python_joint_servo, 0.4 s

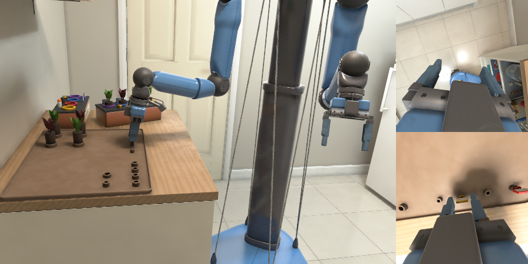R joints 37 -3 107 -3 -94 17, 372 -447 46, 11 -14 -98, -81 -59 0, 40. L joints 10 -10 136 0 -104 0, 410 273 177, 37 7 -93, 17 -99 -1, 94. Torso joints 787. Base. Camera 1378 248 495, -87 -37 -33, -41 91 5
right.servo_j([0.641, -0.055, 1.866, -0.049, -1.641, 0.295])
right.gripper.move(0.040)
left.servo_j([0.167, -0.177, 2.377, -0.008, -1.817, 0.002])
left.gripper.move(0.094)
torso.move(0.787)
base.move(0.000, 0.000, 0.000)

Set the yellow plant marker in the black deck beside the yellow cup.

right.servo_j([0.634, -0.053, 1.865, -0.060, -1.645, 0.300])
right.gripper.move(0.023)
